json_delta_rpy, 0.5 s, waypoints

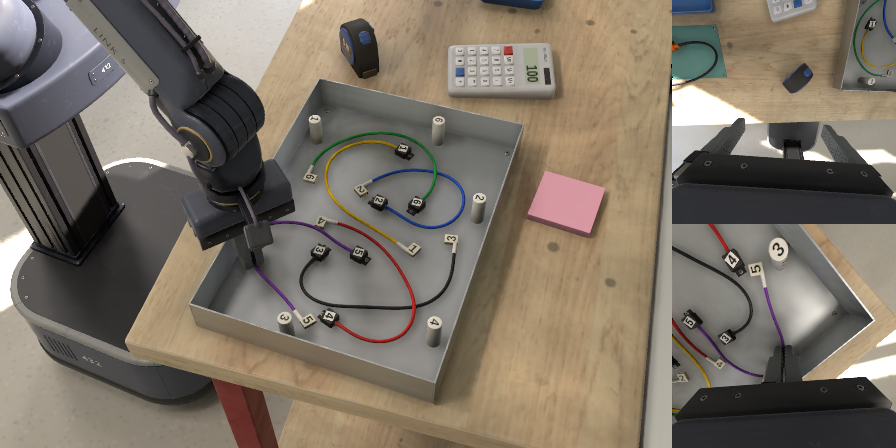R 516 -281 20, 0 0 -100, -62 -78 0, 3. L 431 123 174, 0 0 -100, 0 -100 0, 110. Camera 871 -722 784, -29 54 -79, 91 41 -5

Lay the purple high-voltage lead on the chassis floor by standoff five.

{"right": {"position": {"x": -0.3, "y": -0.2, "z": 1.0}, "rotation": {"roll": 0.0, "pitch": 0.1, "yaw": 0.1}, "grip": 0.16}, "left": {"position": {"x": 0.0, "y": -0.1, "z": 0.0}}}
